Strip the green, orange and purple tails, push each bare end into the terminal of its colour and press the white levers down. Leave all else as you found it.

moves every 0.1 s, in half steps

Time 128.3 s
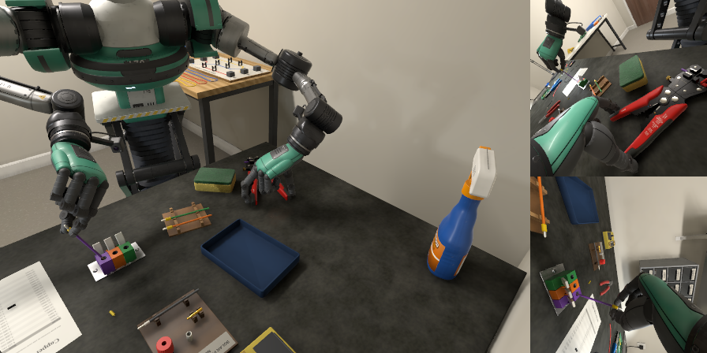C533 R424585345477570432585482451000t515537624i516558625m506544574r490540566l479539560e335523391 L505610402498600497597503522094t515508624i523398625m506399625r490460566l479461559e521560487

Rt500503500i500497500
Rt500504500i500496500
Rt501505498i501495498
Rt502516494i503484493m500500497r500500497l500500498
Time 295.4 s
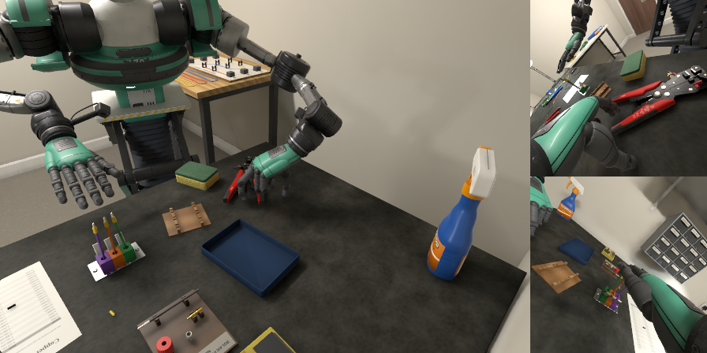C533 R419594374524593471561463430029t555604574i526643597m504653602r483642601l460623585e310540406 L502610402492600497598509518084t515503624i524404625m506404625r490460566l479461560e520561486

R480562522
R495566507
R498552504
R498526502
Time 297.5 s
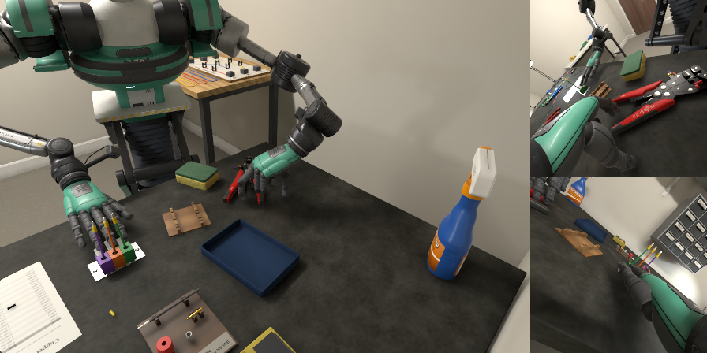C533 R418621375524593472561463430031t555604574i528644597m505656599r482645597l460623585e314550406 L502610402492600497598509518084t515503624i524404625m506404625r490460566l479461560e520561486

Ri499499501r500499498
Rm500496505r500500499
Ri499499501m500496505r500499503
Rr500499503
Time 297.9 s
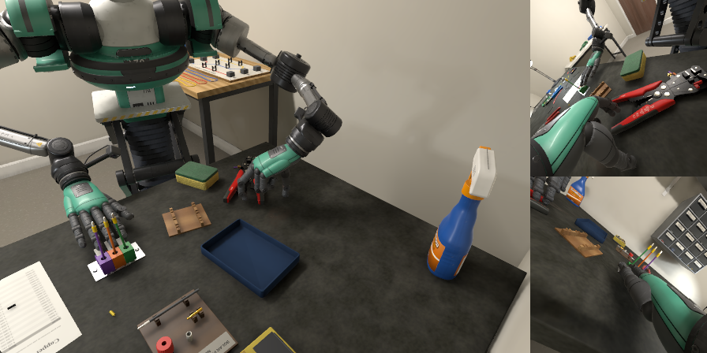C533 R418621375524593472561463430031t555604574i527643597m504655600r482645597l460623585e314550406 L502610402492600497598509518084t515503624i524404625m506404625r490460566l479461560e520561486

Ri498499501
Rr500500501
Rm500496505r500499501
Rr500500501
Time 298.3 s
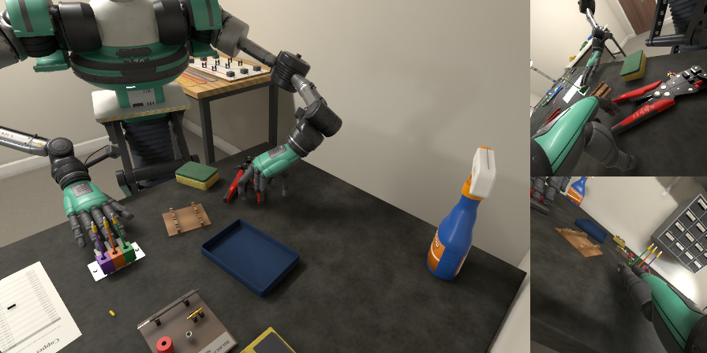C533 R418621375524593472561463430030t555604574i526643597m504655600r482645597l460623585e314550406 L502610402492600497598509518084t515503624i524404625m506404625r490460566l479461560e520561486

hold
R498492500m500496504
R498472500r500501499
R501452506502498502500i500499500r500502498e490472499
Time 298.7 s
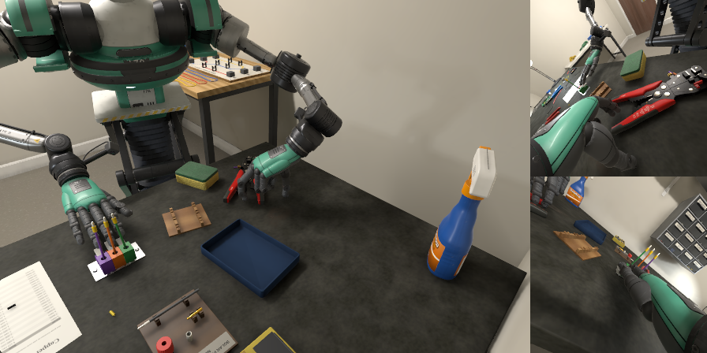C533 R418617375524593472561464430028t555604574i525643598m504651604r482646597l460623585e313549406 L502610402492600497598509518084t515503624i524404625m506404625r490460566l479461560e520561486

R505440512502494502500i501501499
R510436519502490500500m500502498
R512434523500488500500
R512442523500488500500
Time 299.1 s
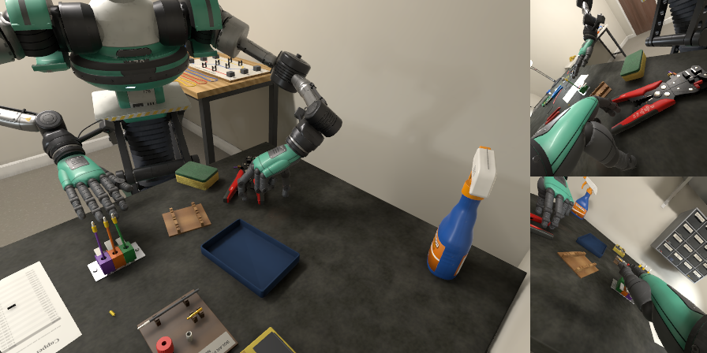C533 R420605379525593474566464434029t555604574i526644596m504653603r482646597l460623585e310543406 L502610402492600497598509518084t515503624i524404625m506404625r490460566l479461560e520561486

R510456517500492500500
R505474510500496500500
R502490504500498500500
R500498500
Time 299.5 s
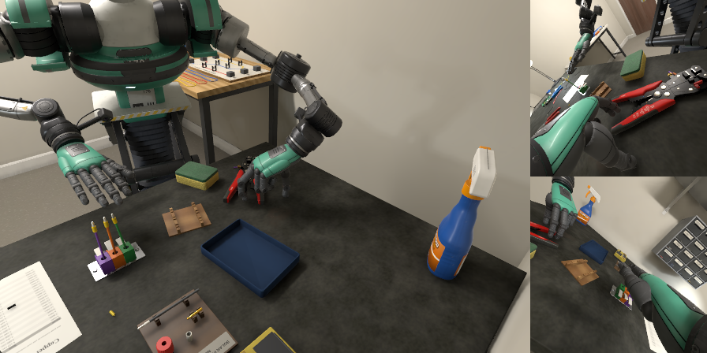C533 R421600381526593475568464436030t555604574i526644597m504653602r483646597l460623585e309541407 L502610402492600497598509518084t515503624i524404625m506404625r490460566l479461560e520561486

hold
hold
R493520495500504500500
R487542489500508500500
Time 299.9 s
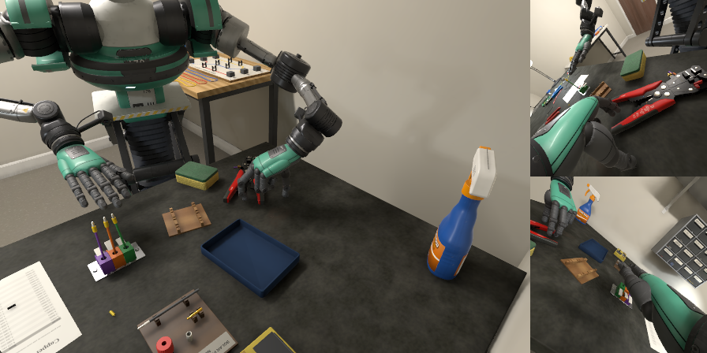C533 R420603380525593475567464435030t555604574i526644597m504653602r483646597l460623585e309541407 L502610402492600497598509518084t515503624i524404625m506404625r490460566l479461560e520561486

R483560486500512500500
R483564486500512500500
R485558487500510500500e510516495
R489544491500506500500 Lt499500500
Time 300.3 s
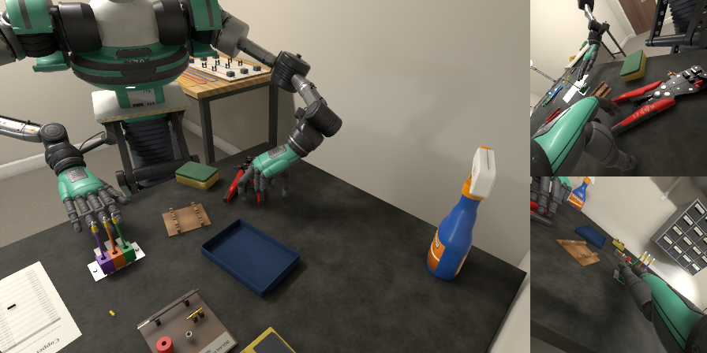C533 R416615377524593473562464430030t555604574i526644597m504653602r483646597l460623585e310546407 L502610402492600497598509518084t515503624i524404625m506404625r490460566l479461560e520561486

R495532494500504500500
R498528500
R498524500
R498522500
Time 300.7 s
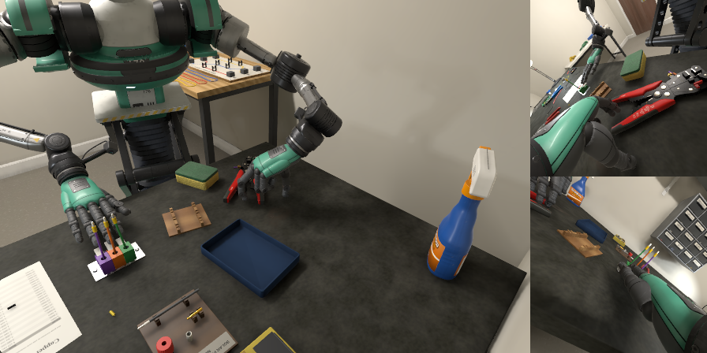C533 R416620377524593473561464429030t555604574i526644597m504654601r483646597l460623585e312548406 L502610402492600497598509518084t515503624i524404625m506404625r490460566l479461560e520561486

R500514500
Rm500499501
Rr500499500
hold
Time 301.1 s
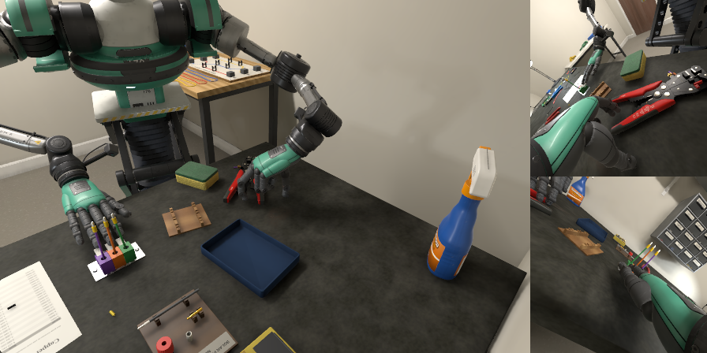C533 R416621377524593472560463429030t555604574i526644596m504655601r483645597l460623585e312549406 L502610402492600497598509518084t515503624i524404625m506404625r490460566l479461560e520561486

Ri501499501m500498502
R500504502m500498502r500499500
R500500502m501498502r500500499 L500498500
R498484502m501498503r500501498 L500484500
R500464502r500501498 L500468500
R507444509502494502500m500499501r500502496 L500456500
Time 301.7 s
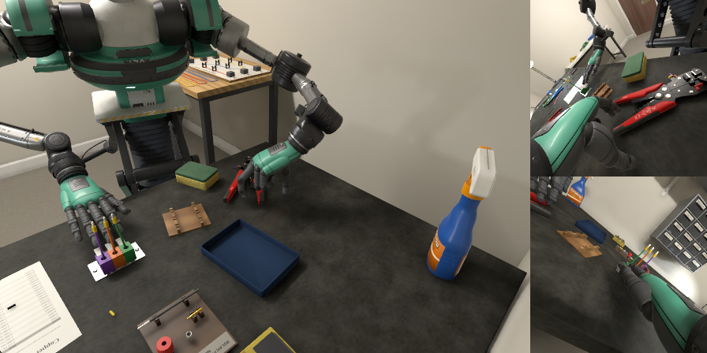C533 R416618377524593473561464429029t555604574i527643597m505652603r483643600l460623585e311547407 L502607402491600497598509518084t514503624i524404625m506404625r490460566l479461560e521560486

R514434517500490500500m500501499 L500454500t501500500e508480499
R520430524500486500500 L500458500
R523432526500484500500 L500464500
R520444522500486500500 L500478500
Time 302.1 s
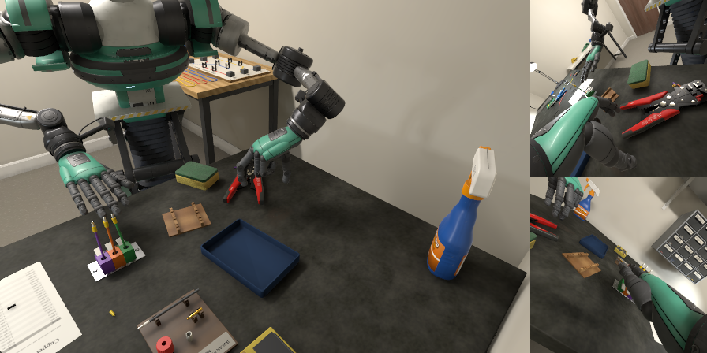C533 R420604382526593475567464435030t555604574i527643597m505653602r483643600l460623585e309543407 L502599402491600497598509518084t515503624i524404625m506404625r490460566l479461560e522557486

R515458515500490500500
R507478507500494500500
R502492504
hold
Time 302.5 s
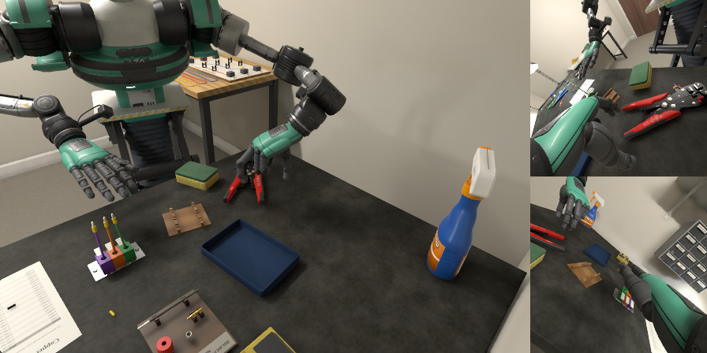C533 R422599384527593476570464438030t555604574i527643597m505653602r483643600l460623585e309541407 L502597402491600497598509518084t515503624i524404625m506404625r490460566l479461560e522557486

hold
Rt503498501i499499502m499499501r500501498
Rt519481511i496491510m499479516r500495505l500498502
Rt521453530i491478519m499427520r502453521l502481514
Rt499425543i490468522m501399486r505412502l511438514
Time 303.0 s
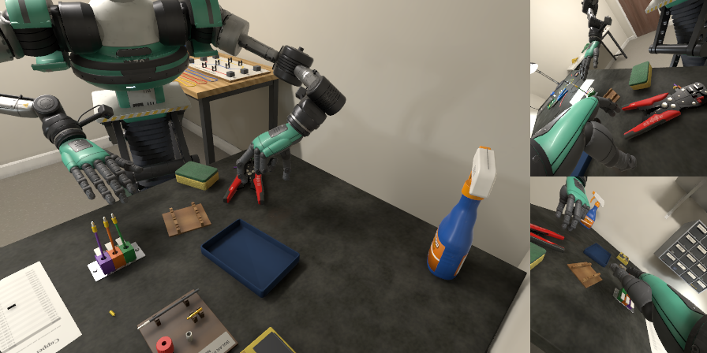C533 R422599384527593476570464438028t573585586i523633608m504623622r483629613l461617590e309541407 L502597402491600497598509518084t515503624i524404625m506404625r490460566l479461560e522557486

Rt456411539i493472516m502421455r506412463l517422484
Rt442431520m502466455r505449448l513443462
R500498500t460462504l511479465
Rt484482497m501499494l505498486
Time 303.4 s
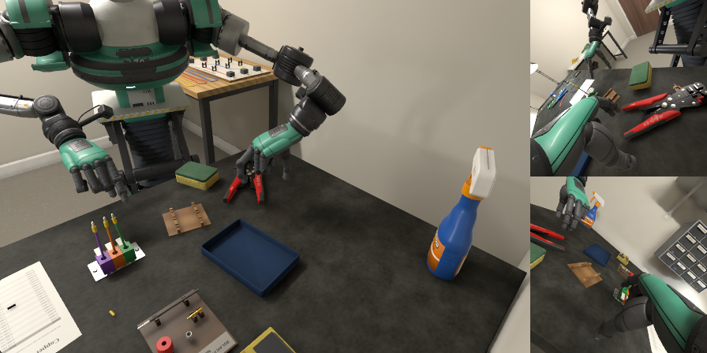C533 R422599384527593476570464438064t524495625i516606623m506544577r490540572l478539566e309541407 L502597402491600497598509518084t515503624i524404625m506404625r490460566l479461560e522557486

Rt491492498m500500498r500500494l502500494
Rr500501496l501501496
hold
Rl500500499
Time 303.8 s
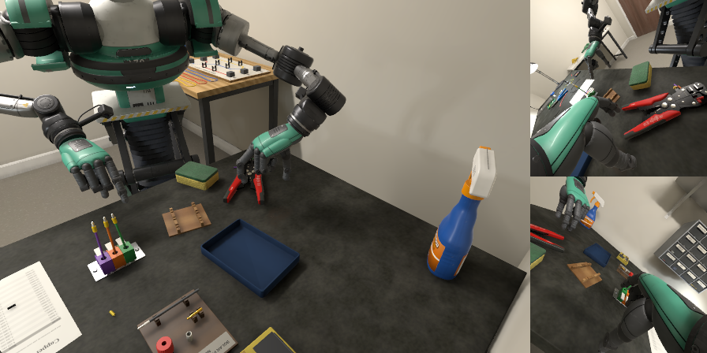C533 R422599384527593476570464438072t515488623i516605624m506544575r490540566l479539560e309541407 L502597402491600497598509518084t515503624i524404625m506404625r490460566l479461560e522557486

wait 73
Rt500503501i499498501 L500500500500498500500
R506498497496500504500t500511502i499488502 L500500500500488502500
R514496497491500511500t500516501i500483501e526500477 L502498500500474504500
R524492496486502517500t500514500i500486500e541502464 L504498500501460506500
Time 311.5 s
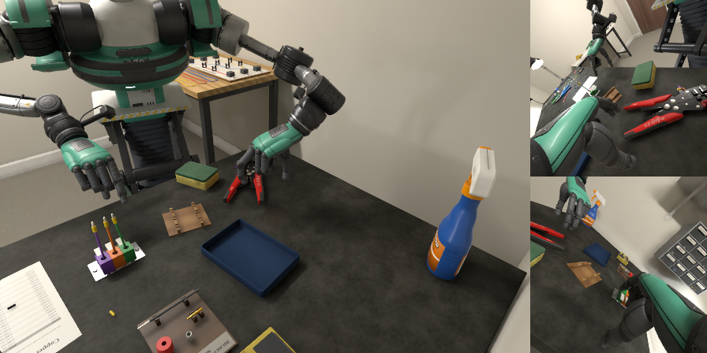C533 R423598383524593474571465439055t515498625i515593626m506544575r490540566l479539560e311541405 L502597402490599496596510526084t515503624i524404625m506404625r490460566l479461560e523557489

R527490493482502520500t500510500i500490500e552504461 L504498498501450508500
R529490493480502522500t500511500i500489500 L504498498499444510500
R529490491478502522500t500514500i500487500 L504496500499442510500
R529492491478502522500t500512500i500488500 L502498502501442510500
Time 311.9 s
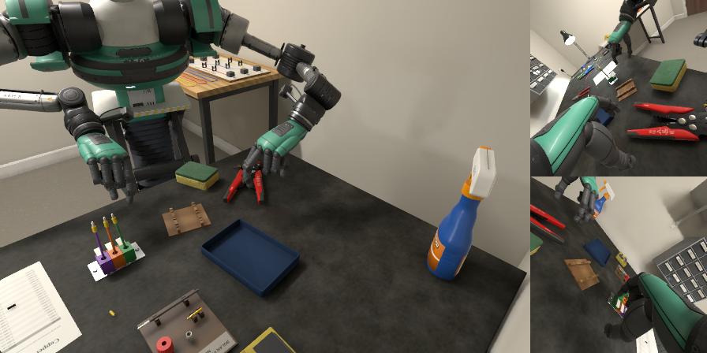C533 R428597381510591461575468443033t515513625i515578625m506544575r490540566l479539560e322542398 L503597401486599492579516559084t515503624i524404625m506404625r490460566l479461560e525557500

R529494489478502522500t500510500i500488500 L500498504501442510500
R529494487478502522500t500508500i500488500 L499500506501442510500
R527496485478502522500t500509500i500495500 L497500508501442508500e510472557
R525498484478502522500t500509500i500495500 L495500511501442508500e509466553
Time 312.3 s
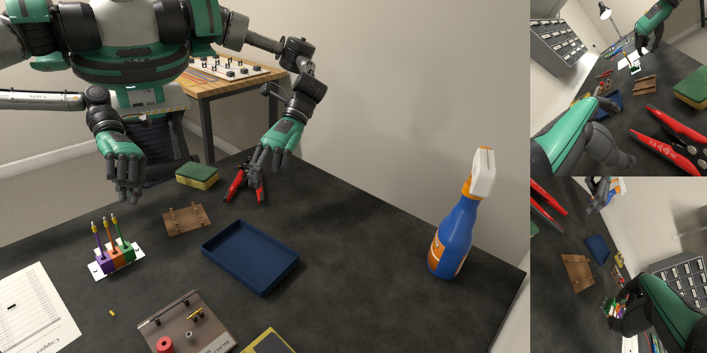C533 R433595378495585447579471446014t515525625i515565625m506544575r490540566l479539560e335544392 L503597402484598487547519586084t515503624i524404625m506404625r490460566l479461560e527553511

R522500480478504524500t501509498i502489497m500500499r500500499l500500499 L491500515499442510500
R522500478478502522500t500501500i500498500m500500499r500500499e563496486 L490500517499442510500
R522502476478502522500t500504499i500496499 L490500517501442510500
R520504474478502522500t501516495i502486495m500500498r500501498l500500498 L490500519501442510500
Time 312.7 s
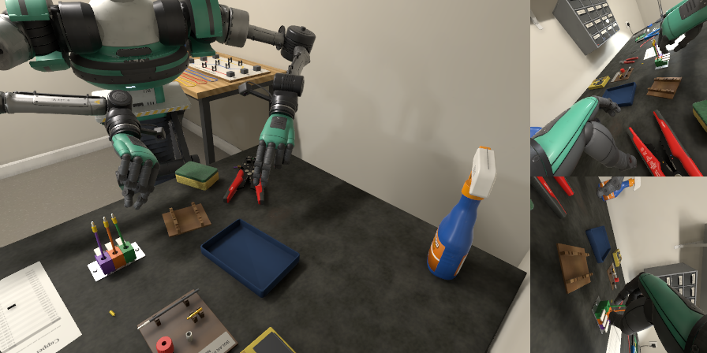C533 R437595373481574435583476449006t515531624i516560625m506544574r490540565l478539559e348543389 L501597405484597481508521597084t515503624i524404625m506404625r490460566l479461560e528547520

R520504474478502522500t500502500i500499500m500500501r500500501l501500500 L488500519501442510500
R520504474478502522500t500495502i499507502m500500501r500500501 L488500519501442510500
R517506472480502522500l500500501 L490500519501442510500
R515508472480502522500 L490502519499442510500
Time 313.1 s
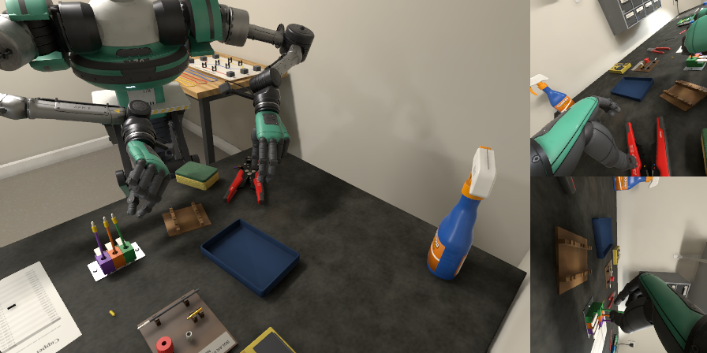C533 R441596367469559425585482451004t515533624i516560625m506544574r490540566l479539559e358544388 L499597409486596476468519593084t515503624i524404625m506404625r490460566l479461560e527548524

R509506471480502522500 L488502519499442510500
R502508476484502518500e528494499 L488502519501440508500
R494508476487500513500 L488502519501440508500
R492506481493500507500 L488504519501442510500
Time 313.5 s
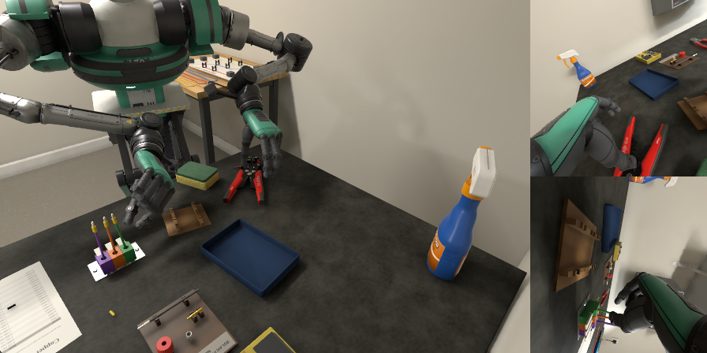C533 R441597362462546420586487451006t515531625i516561625m506544574r490540566l478539559e364544389 L497598412491595471436517575084t515503624i524404625m506404625r490460566l479461560e525556521

R490502481496500504500 L488506521501442510500e480554460
R488502483 L486510521503442510500e477556454
R488502483 L484512522503442510500
R490502483 L486514521503444510500
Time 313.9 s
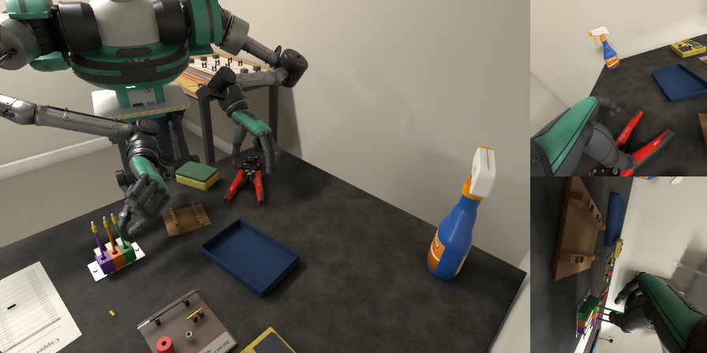C533 R439597358460543419587488452006t515531625i516561625m506544574r490540566l478539559e362543388 L494599417496595468411511544084t515503624i524404625m506404625r490460566l479461560e521567513

R490502483 L486514521503448508500
R493500489 L490514517503458506500
L491510511503470506500
L497506506502484504500
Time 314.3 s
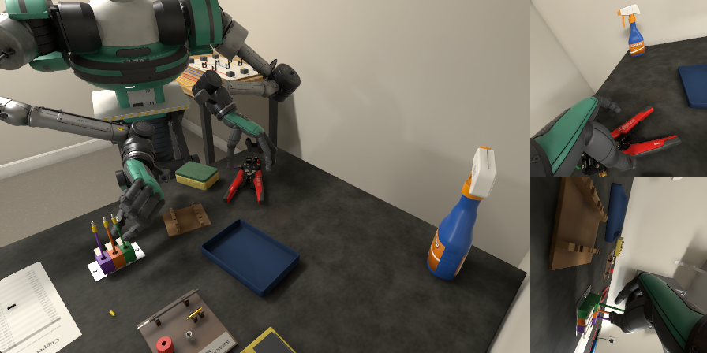C533 R438598355461543419587488452006t515531625i516561625m506544574r490540566l478539559e360543388 L492602421501595468401505510084t515503624i524404625m506404625r490460566l479461560e515576506

L498502502
hold
hold
hold
R498500502 L498510500
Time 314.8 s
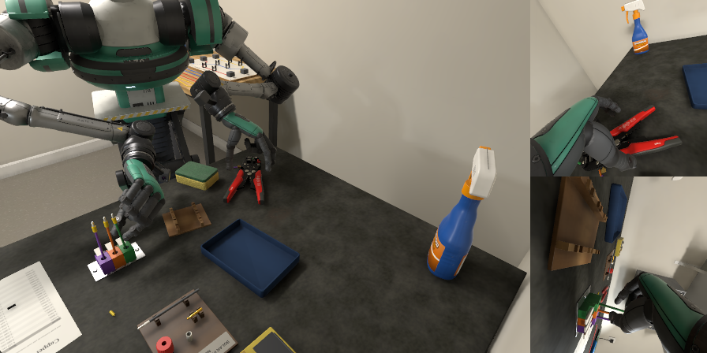C533 R438598356461543419587488452006t515531625i516561625m506544574r490540566l478539559e361543388 L492602421502595469400504507084t515503624i524404625m506404625r490460566l479461560e514576505

Rt500504499i500498500 L496522502
R498500502t499506500i500496501 L496528502
Ri500496500 L498528502
Rt500504500i501494500 L498528500e500500504
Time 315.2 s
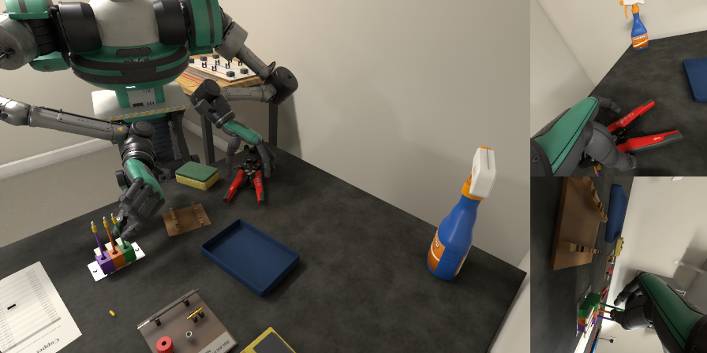C533 R438598356461543419587488452000t515537625i516558626m506544574r490540566l478539559e360543388 L491608421502595469400504507084t515503624i524404625m506404625r490460566l479461560e513577507

Rt500505500i501494500 L496524502
Rt500505500i500495500 L498514500
Rt500505500
Rt501506497i501492497m500500499
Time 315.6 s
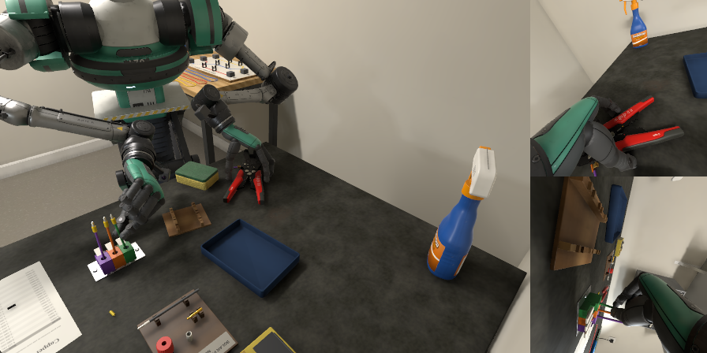C533 R438598356461543419587488452000t515540625i516554626m506544574r490540566l478539559e360543388 L491611421502595469400504507084t515503624i524404625m506404625r490460566l479461560e514577507

Rt502512495i503486494m500500497r500500497l501501498 Lt500497500i500503500m500503500
Rt502517493i504482492 Lt500495500i500505500m500505500
Rm500500497r500500497l501501497 Lt500494500i500505500m500505500
Rt501513495i502488496m500500497r500500497 Lt499494500i500505500m500505500
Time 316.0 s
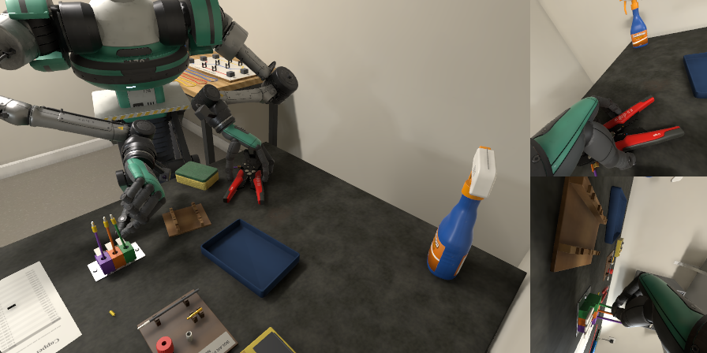C533 R438598356461543419587488452000t515542624i517550624m506544571r490540563l479540556e361543388 L491611421501595469400504507075t516498624i524409625m506409625r490460566l479461560e514577507

Rt500506498i501494498m500500497r500500497l500500498 Lt499494500i500505500m500505500
Rt501505498i501495498m500500497l500500498 Lt499494500i500505500m500505500
Rt501506498i501494498r500501499 Lt500494500i500500501m500505500
Rm501500500 Lt500495500i500499500m500505500
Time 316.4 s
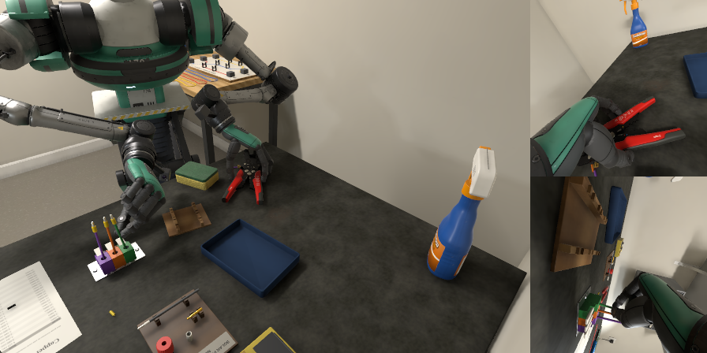C533 R438598356461543419587488452000t515540624i517551625m506544567r490541560l479540554e361543388 L491610421501595469400504507067t515494624i524411626m506414625r490460566l479461560e514577507

Rm500500501l500500501 Lt500496500i500503500m500501500
Lt500490500i500507499m500504499r500500498l500499498
Rr500500501 Lt500483500i499509500m500508499r500500497l501500497
Lt501481499i499509500m500509499r500500497l501499497
Lt501480499i499509500m500510499r500500497l501499497
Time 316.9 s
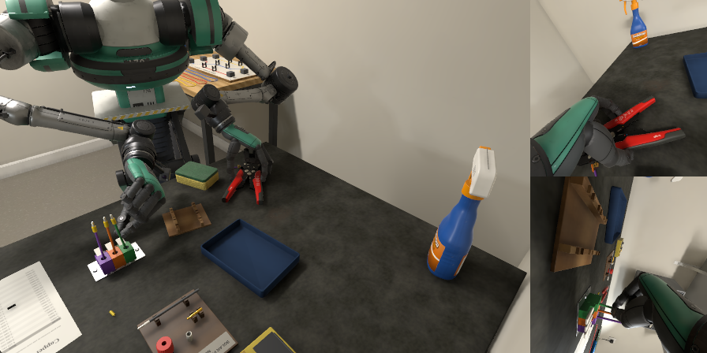C533 R438598356461543419587488452000t515540624i517550625m506544568r490541561l478540555e361543388 L491610421501595469400504507064t515493624i524413625m506415625r490460563l479460557e514577507

Lr500500497
Rt501509497i501492497 Lr500500497l500500498
Rt501510497i501491497m500500499r500501499l501500499 Lr500500497l500500498
hold
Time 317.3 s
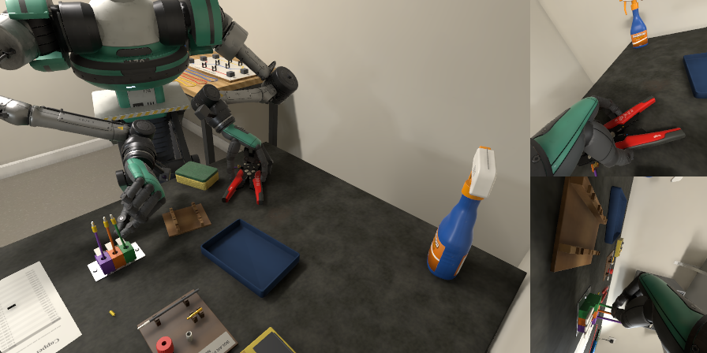C533 R438598356461543419587488452000t514540624i517550625m506544568r490541561l479540555e361543388 L491610421502595469400504507064t515493625i524414625m506415625r490460559l479460554e514577507

Rt501507498i501494498 Lr500499497l500499498
Rt501509498i501493498
Rt501508498i501495498m500500501r499499501l500500501
Rm500500502 Lr500499499l500499499
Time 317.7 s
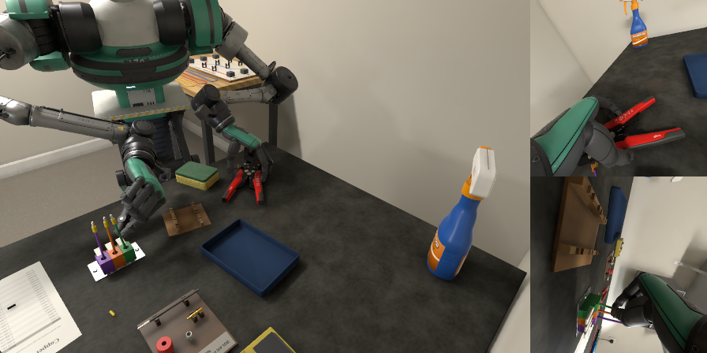C533 R438598356461543419587488452000t514540625i517550625m506544568r490541561l479540555e361543388 L491610421502595469400504507064t515493625i524414625m506415625r490459557l478459552e514577507

Rt501510497i501492497
R496498496
R496496496 Lr499499499
hold
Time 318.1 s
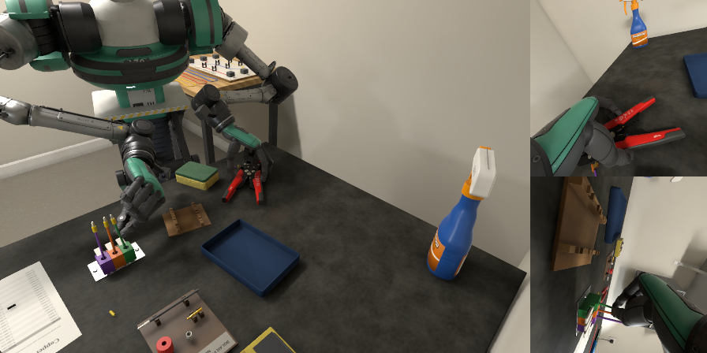C533 R438597357461544419587488452000t514541625i517551625m506544569r490541561l479540556e360543388 L491610421502595469400504507064t515493625i524414625m506415625r490458556l478458551e514577507

R497496494
hold
hold
hold
R503496506t501508498i501494498 L504498496
